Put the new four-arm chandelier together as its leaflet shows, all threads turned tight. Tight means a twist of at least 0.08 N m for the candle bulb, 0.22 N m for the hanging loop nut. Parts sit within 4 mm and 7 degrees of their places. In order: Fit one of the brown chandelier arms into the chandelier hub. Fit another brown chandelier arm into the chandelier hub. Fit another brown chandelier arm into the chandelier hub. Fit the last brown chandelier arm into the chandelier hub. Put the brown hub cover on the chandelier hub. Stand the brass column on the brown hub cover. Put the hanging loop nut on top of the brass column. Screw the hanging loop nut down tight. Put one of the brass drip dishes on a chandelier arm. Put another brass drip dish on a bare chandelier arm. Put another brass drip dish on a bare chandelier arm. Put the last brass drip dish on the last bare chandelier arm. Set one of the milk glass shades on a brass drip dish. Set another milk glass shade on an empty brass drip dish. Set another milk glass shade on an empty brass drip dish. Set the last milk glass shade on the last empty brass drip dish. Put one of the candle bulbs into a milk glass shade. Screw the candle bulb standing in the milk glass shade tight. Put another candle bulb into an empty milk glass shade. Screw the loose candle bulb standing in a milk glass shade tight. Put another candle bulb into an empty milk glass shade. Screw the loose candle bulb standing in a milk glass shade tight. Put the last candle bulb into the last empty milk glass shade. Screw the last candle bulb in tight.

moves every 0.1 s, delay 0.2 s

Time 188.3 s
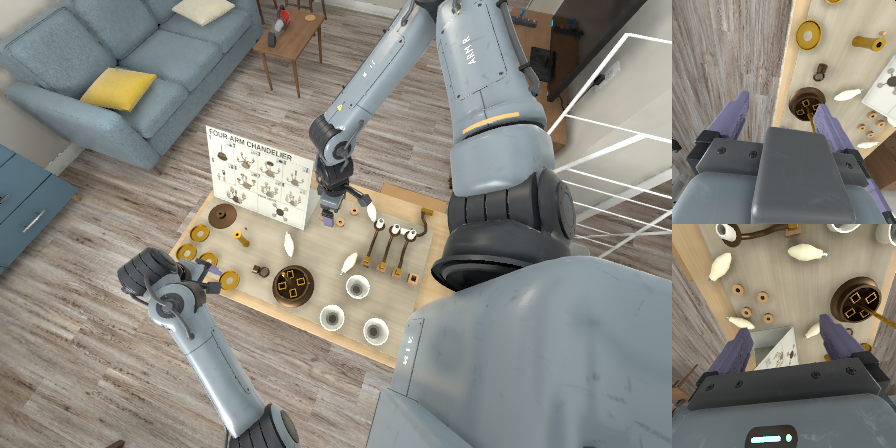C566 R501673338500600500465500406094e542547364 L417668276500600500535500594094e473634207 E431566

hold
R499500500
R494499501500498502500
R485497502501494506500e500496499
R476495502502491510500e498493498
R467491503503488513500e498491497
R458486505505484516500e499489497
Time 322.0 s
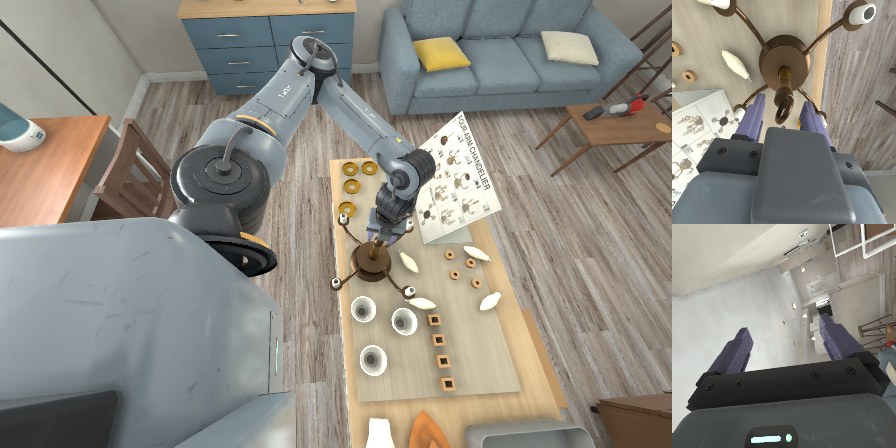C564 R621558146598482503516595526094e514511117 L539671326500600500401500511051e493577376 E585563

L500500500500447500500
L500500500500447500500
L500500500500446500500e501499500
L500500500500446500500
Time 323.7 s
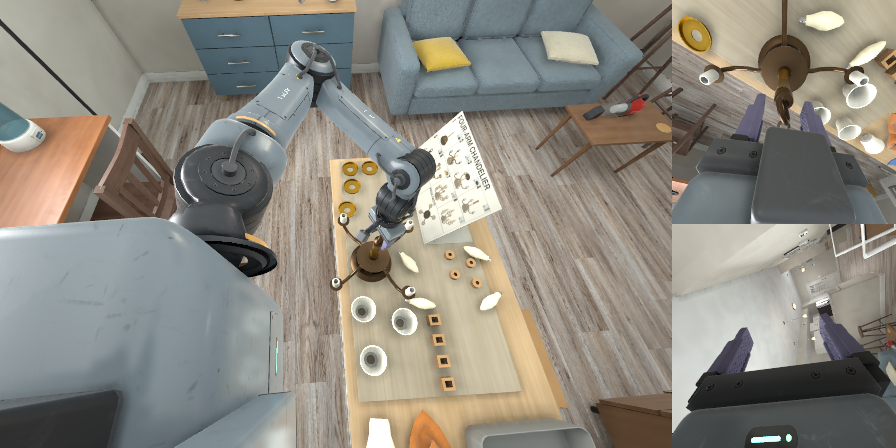C564 R621558146598482503516595526094e514510117 L539671325500600500547500412051e493579376 E585563

L500500500500500500461
hold
hold
hold
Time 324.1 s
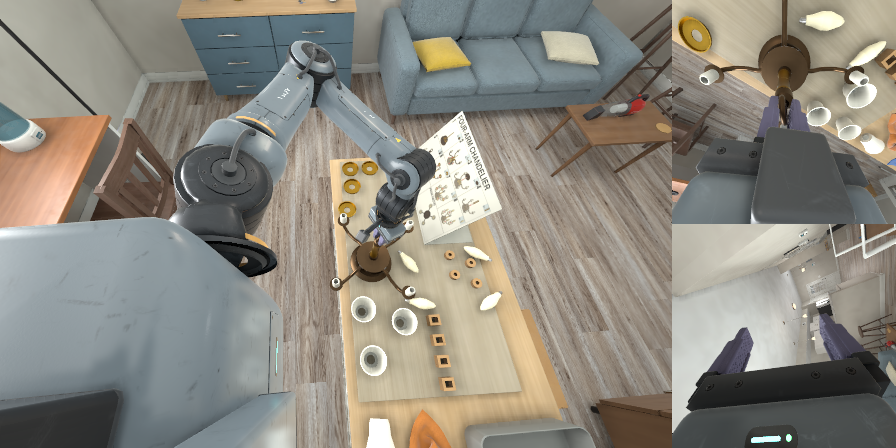C564 R621558146598482503516595526094e514510117 L539671325500600500547500412012e493579376 E585563

hold
L500501500500508500500e502497500
L500501500500530500500
L500501500500548500500
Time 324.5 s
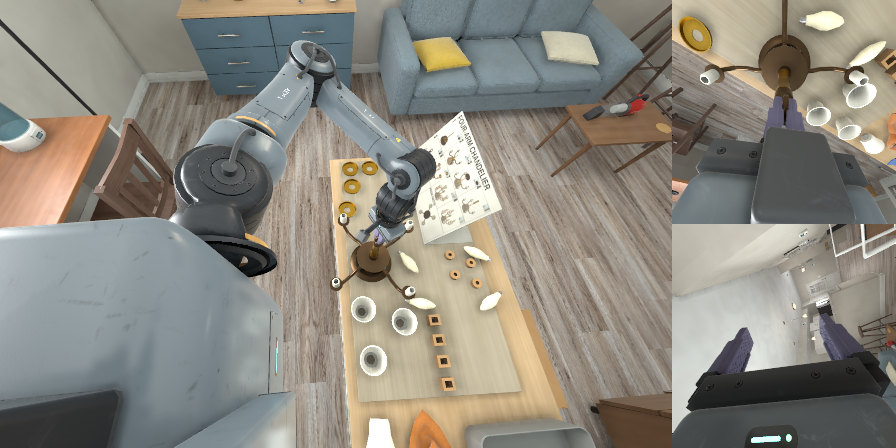C564 R621558146598482503516595526094e514511117 L539671325500600500547500412007e493579376 E585563

L500501500500554500500
L500501500500554500500
L500501500500554500500
L500501500500554500500e502496500
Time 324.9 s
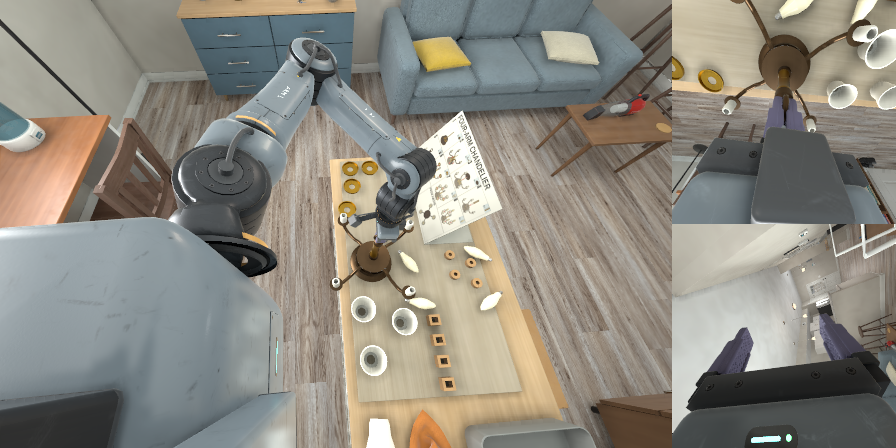C564 R621558146598482503517595526094e513510117 L539671325500600500487500401007e493578376 E585563

L500501500500554500500
L500501500500554500500
L500501500500554500500
L500501500500555500500
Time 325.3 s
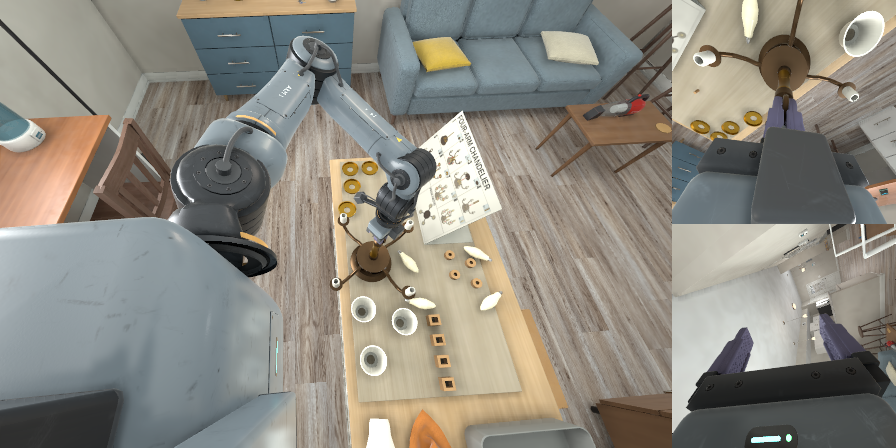C564 R621558146598482503516595525094e513510117 L539671325500600500418500442007e493577376 E585563

L500501500500555500500
L500501500500554500500
L500501500500554500500
L500501500500554500500e501498500
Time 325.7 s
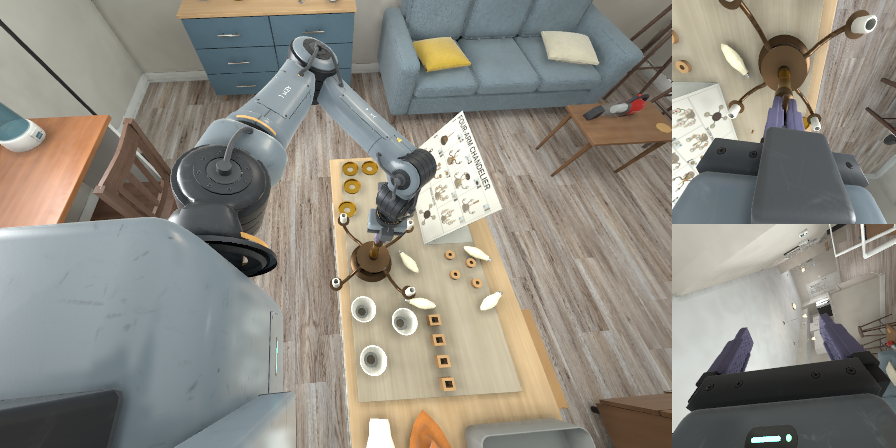C564 R621558146598482503516595526094e513510117 L539671325500600500402500522007e493577376 E585563

L500501500500554500500
L500501500500555500500
L500501500500555500500
L500501500500554500500
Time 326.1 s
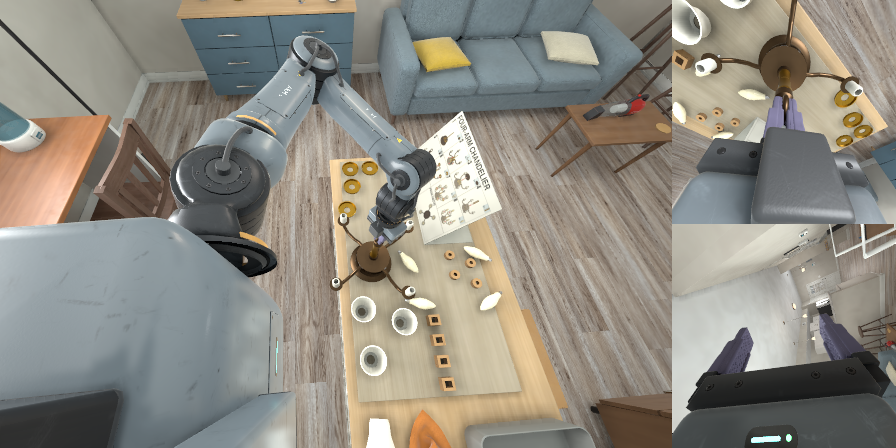C564 R621558146598482503516595526094e514510117 L539671325500600500450500587007e494577376 E585563

L500501500500554500500e502496500
L500501500500554500500
L500501500500554500500
L500501500500554500500
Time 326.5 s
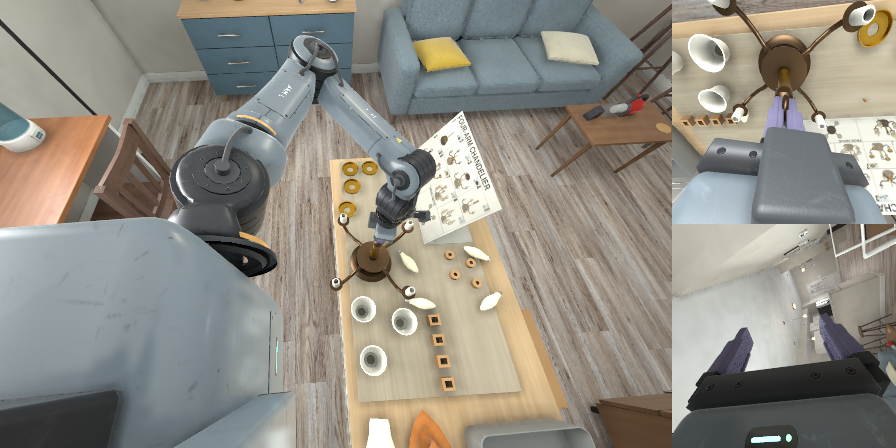C564 R621558146598482503516595526094e514510117 L539671325500600500530500595007e494576376 E585563

L500501500500554500500
L500501500500554500500
L500501500500555500500
L500501500500554500500
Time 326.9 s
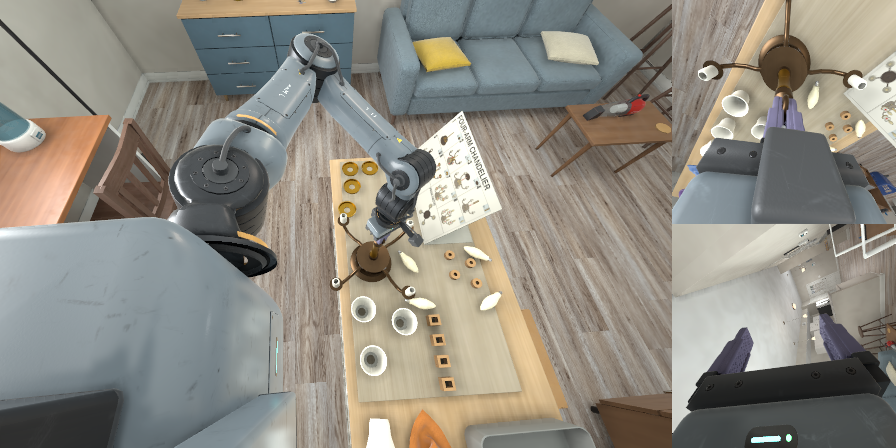C564 R621558146598482503516595526094e514510117 L539671325500600500591500542007e494576376 E585563

L500501500500550500500e502496500
L500501500500539500500
L500501500500520500500
L500501500500506500500
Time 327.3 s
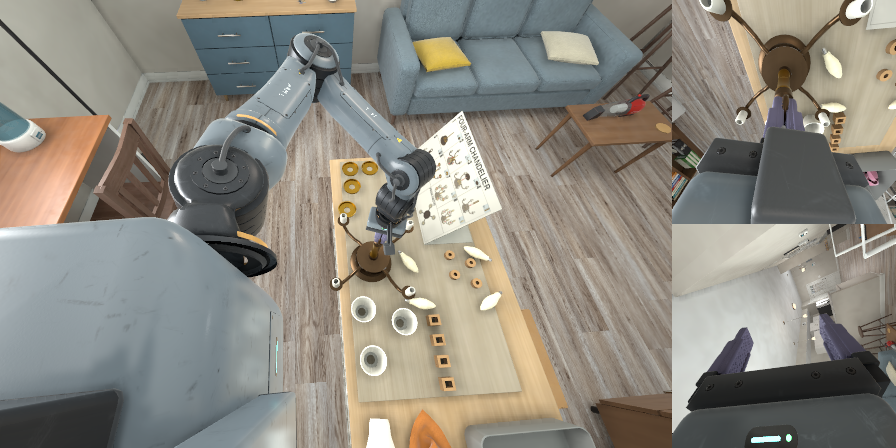C564 R621558146598482503516595526094e514510117 L539671325500600500593500464007e494576376 E585563

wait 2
L500501500500500500540
L500501500500500500540
L500501500500499500540
L500501500500499500540
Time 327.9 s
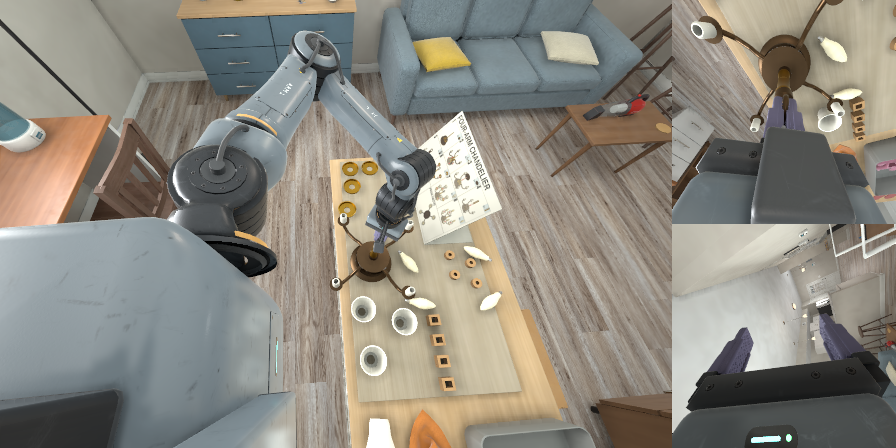C564 R621558146598482503516595526094e514510117 L539671325500600500585500447007e494575376 E585563

L500500500500500500532
hold
L500500500
hold
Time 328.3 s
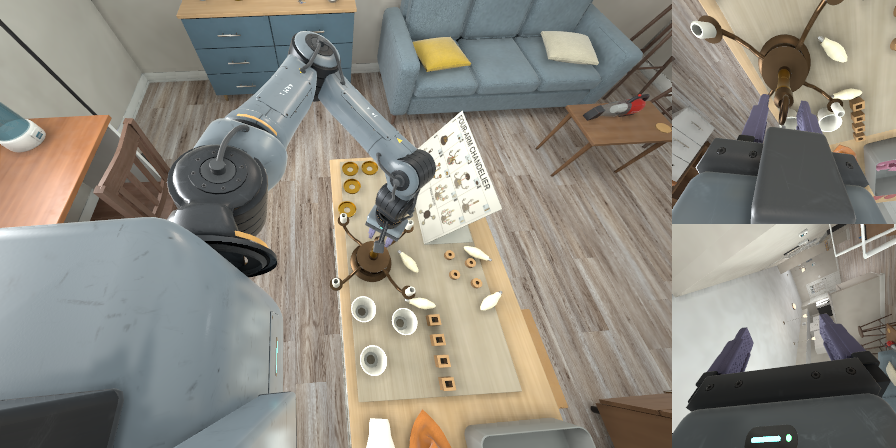C564 R621558146598482503516595526094e513510117 L539671325500600500585500447049e494575376 E585563

L500500500500491500500
L500500500500470500500
L500500500500453500500
L500500500500447500500
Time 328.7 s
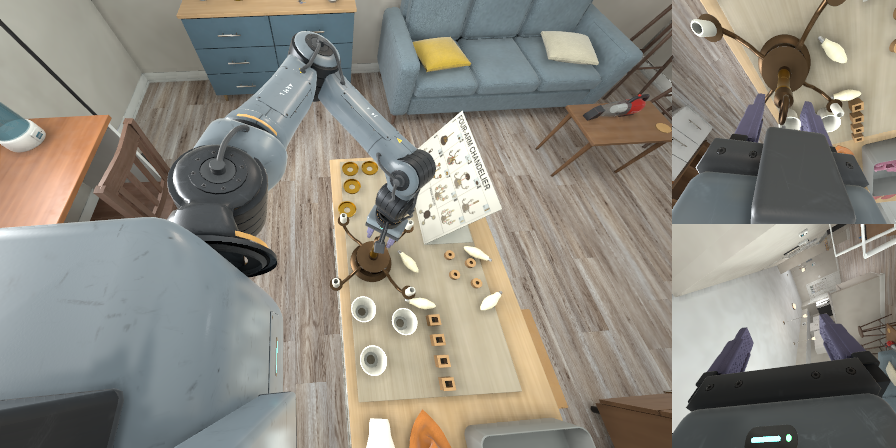C564 R621558146598482503516595525094e514510117 L539671325500600500588500452052e494575376 E585563

L500500500500446500500
L500500500500446500500
L500500500500446500500
L500500500500447500500e501498500
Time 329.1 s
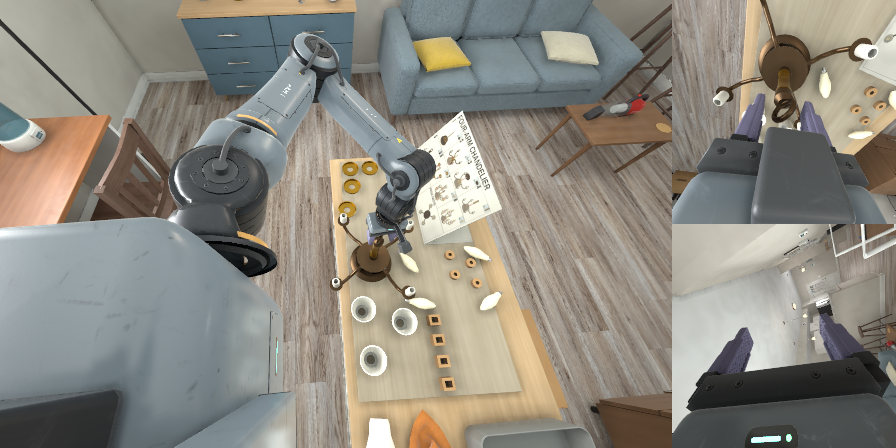C564 R621558146598482503516595525094e514510117 L539671325500600500597500526052e494576376 E585563

L500500500500446500500
L501500500500446500500
L500501500500446500500
L500500500500447500500
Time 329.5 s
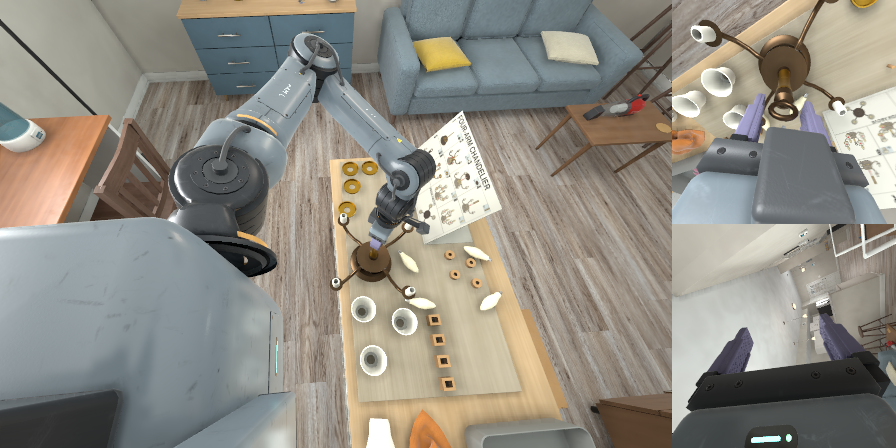C564 R621558146598482503516595526094e514510117 L539671325500600500546500589052e494576376 E585563

L500500500500447500500
L500500500500446500500
L500500500500446500500e500500500
L500500500500447500500
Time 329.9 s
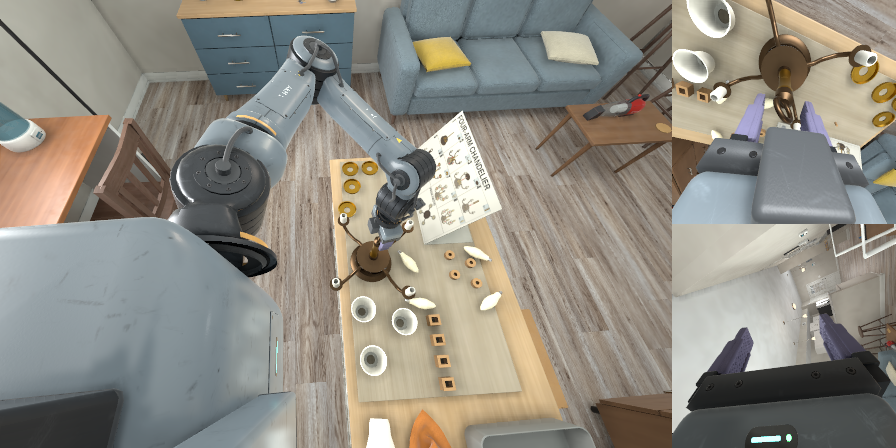C564 R621558146598482503516595526094e514510117 L539672325500600500467500594052e493577376 E585563

L500500500500446500500
L500500500500446500500
L499500500500446501500e502500499
L500500500500447500500
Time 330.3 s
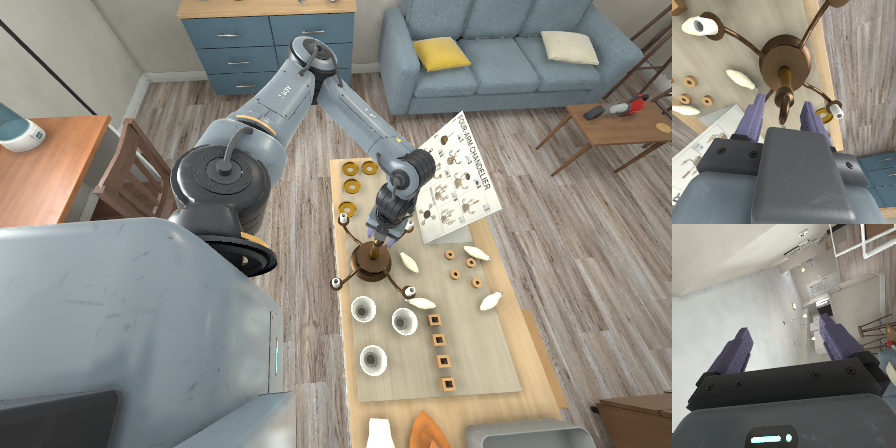C564 R621558146598482503517595526094e513510117 L539671325500600500408500540052e493578376 E585563

L501500500500447500500
L499500500500446500500
L500500500500446500500
L500500500500446500500e501499500
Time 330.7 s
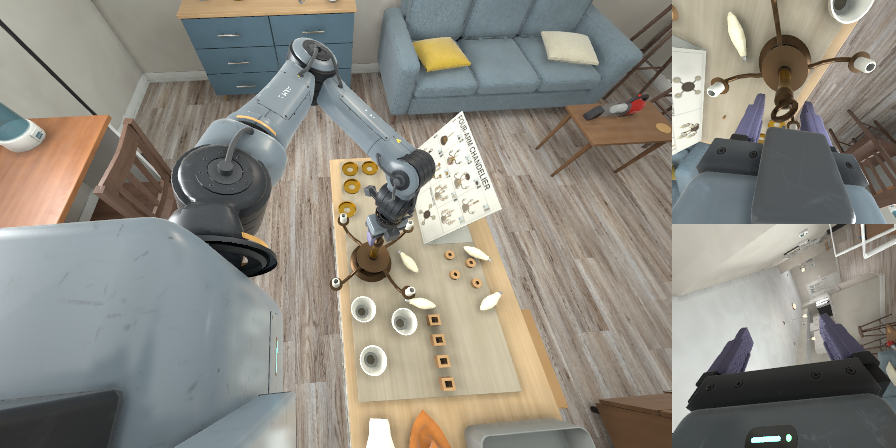C564 R621558146598482503516595525094e514510117 L539672326500600500408500460052e493578376 E585563

L501500499500447500500
L501500499500446500500
L499500500500446500500
L499500500500447500500
